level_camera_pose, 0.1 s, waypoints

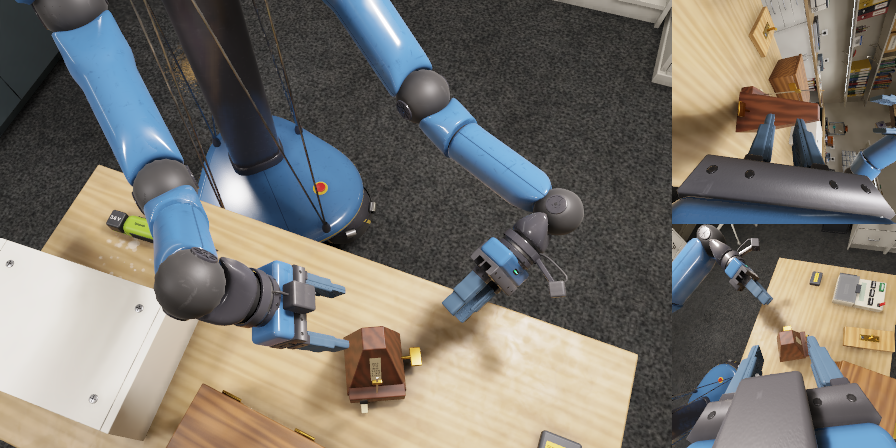R -51 728 208, 64 76 4, 6 0 -100, 64. L 139 891 266, -73 34 -60, -48 -87 8, 27. Camera 1062, -6 90 43, 100 7 0
R487682302564576504506500400064 L535723316427534440452413508027

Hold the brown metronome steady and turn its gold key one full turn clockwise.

R487690302565576504505500400064 L535730316427534440451413509027
